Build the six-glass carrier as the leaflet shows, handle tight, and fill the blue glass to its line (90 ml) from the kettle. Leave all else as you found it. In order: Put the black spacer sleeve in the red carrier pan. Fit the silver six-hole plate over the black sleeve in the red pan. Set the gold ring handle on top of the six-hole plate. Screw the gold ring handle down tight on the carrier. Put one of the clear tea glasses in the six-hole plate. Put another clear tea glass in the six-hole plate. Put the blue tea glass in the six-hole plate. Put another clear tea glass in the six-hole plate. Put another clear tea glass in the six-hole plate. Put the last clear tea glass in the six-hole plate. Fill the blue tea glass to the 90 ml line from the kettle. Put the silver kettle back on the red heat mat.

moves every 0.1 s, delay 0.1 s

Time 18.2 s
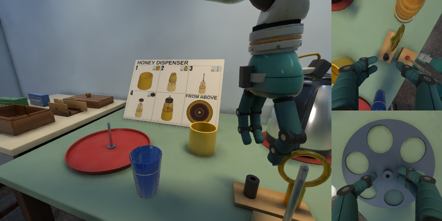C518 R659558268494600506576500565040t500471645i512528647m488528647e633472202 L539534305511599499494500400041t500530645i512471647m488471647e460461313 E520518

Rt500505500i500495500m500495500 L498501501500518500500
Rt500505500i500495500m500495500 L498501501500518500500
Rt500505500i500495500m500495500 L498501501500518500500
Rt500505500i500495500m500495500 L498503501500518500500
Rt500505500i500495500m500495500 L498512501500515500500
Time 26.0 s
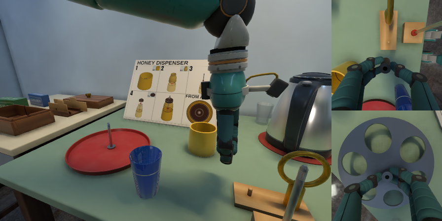C518 R659551268494600506576500565014t500483644i512514646m488513646e633469201 L524539312510599497464501407010t500514644i512486646m488487646e449465315 E520518

L455483524500485501500
L454488525500485501500e457487495
L453494526500484501500e457488492
L453497526500483500500
L452499526500483500500
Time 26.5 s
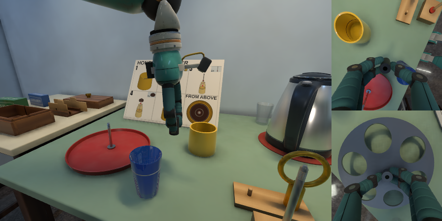C518 R659551268494600507576500565014t500483644i512514646m488513646e633469201 L499532325511599500493500400010t500514644i512486646m488487646e424458313 E520518

L452501526499484501500
L453500526500484501500
L453500526500484500500
L452500526500484500500
L453500525500485500500e476496486
